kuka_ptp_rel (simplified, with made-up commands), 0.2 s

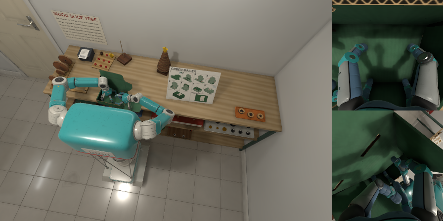R joints 40 28 -60 99 75 -34 -32, 390 66 841, 8 88 -46, 4 46 89, 0, tips 0 23 85, 45 0 123, 0 28 123, -48 0 126. L joints 64 42 -75 104 71 -82 24, 413 153 814, 0 0 -100, -64 77 0, 109, tips 0 61 124, 62 0 123, 0 -61 123, -62 0 123. Torso joints 444. Base. Camera -317 -394 2176, 44 2 -90, 14 -99 5

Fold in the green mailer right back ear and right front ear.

R: PTP_REL {A1 -0.86, A2 2.50, A3 0.55, A4 1.77, A5 1.89, A6 -0.07, A7 -1.57}
R: SET_ring({ring_x 0.9, ring_y 0.0, ring_z -1.0})
L: GRIP(108.0)
L: SET_index({index_x -0.1, index_y 0.0, index_z -1.4})
